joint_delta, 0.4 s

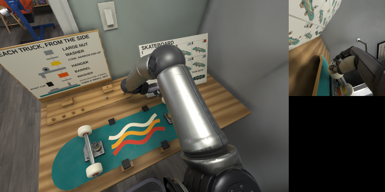R joints 114 9 14 84 106 95 -43, 458 -304 107, -37 -48 -80, -3 -85 52, 8, tips 13 26 105, 14 54 106, 5 38 52, -8 36 47. Torso joints 790. Base. Head -25 52. Camera 120 -31 635, 56 -26 -79, -42 -91 0

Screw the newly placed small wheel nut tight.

R621852606516612324137506t500495499i499505500m500499509r500498507 B500500500
